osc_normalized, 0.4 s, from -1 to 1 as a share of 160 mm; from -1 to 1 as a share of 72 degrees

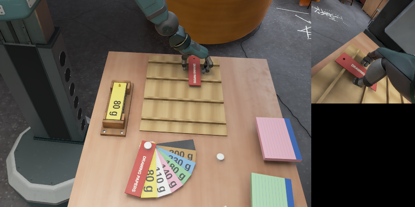R -55 668 851, -7 -2 -100, -5 100 -1, 53, tips 15 13 125, 21 81 126, 4 81 125. Base. Camera 756 605 1583, -64 -7 -76, -11 99 1

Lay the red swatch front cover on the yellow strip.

[-0.003, 0.000, -0.025, 0.000, 0.000, 0.000, -0.11, 0.000, 0.000, 0.000, 0.000, 0.000, 0.000, 0.000, 0.000, 0.000, 0.000, 0.000, 0.000]
